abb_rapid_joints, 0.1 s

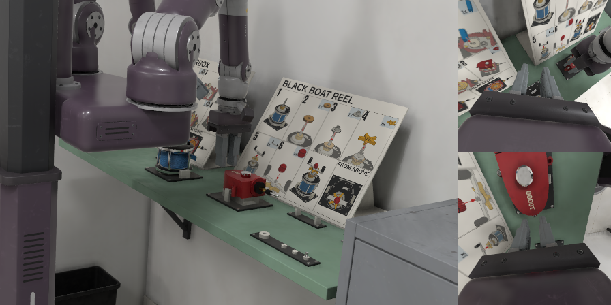R joints -34 53 0 107 1 20 -56, 394 38 82, 0 1 -100, -100 1 0, 23. L joints 27 10 37 117 96 41 23, 428 211 216, 54 -46 -71, -65 -76 0, 28. Torso joints 722. Base. Camera -615 -1272 511, 59 77 -24, 80 -59 8
T_ROB_R: MoveAbsJ [-34.1,52.9,0.4,106.5,0.7,19.8,-56.0], vmax, fine, tool0;
T_ROB_R: g_MoveTo 22.7;
T_ROB_L: MoveAbsJ [26.6,9.5,37.3,117.0,96.2,41.0,23.0], vmax, fine, tool0;
T_ROB_L: g_MoveTo 27.7;
Set_torso [722.2];
Set_base [0.0,0.0,0.0];

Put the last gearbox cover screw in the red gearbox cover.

T_ROB_R: MoveAbsJ [-31.3,46.9,1.1,112.3,0.8,19.4,-59.3], vmax, fine, tool0;
T_ROB_R: g_MoveTo 22.3;
T_ROB_L: MoveAbsJ [26.5,9.5,37.3,117.1,96.3,41.0,23.0], vmax, fine, tool0;
Set_base [-0.1,0.0,0.0];
